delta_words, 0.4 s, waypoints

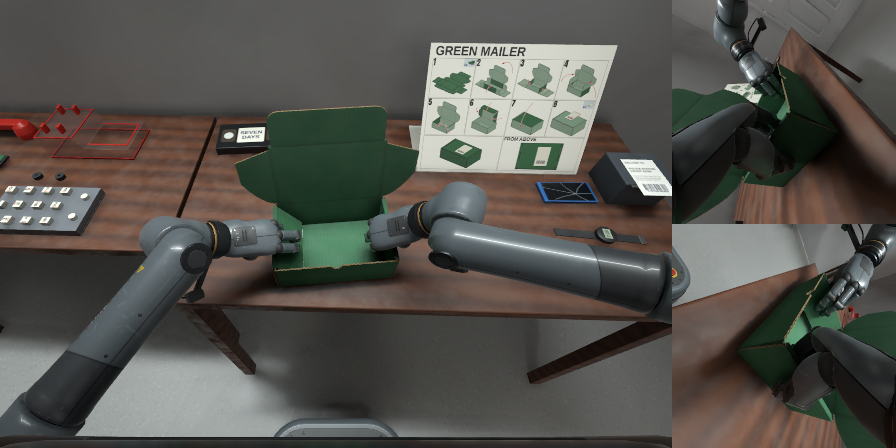R 108 603 385, 8 89 45, -99 12 -8, 5, tips 17 33 123, 24 55 123, 6 54 124, -14 43 56. L -127 589 360, 13 89 44, -97 20 -13, 32, tips 17 -38 124, 27 -89 125, 6 -85 125, -13 -41 66. Base. Head 0 54. Camera 638, 0 81 58, 100 0 0

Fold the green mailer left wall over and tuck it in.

R right 1 down 7 near 2 tipnear 1 close 5t504515495i500498499m500495498r500500501 L right 6 up 2 away 1 tipleft 4 open 4t500501501i500497500m500498500r500500501 B500500500 E499500
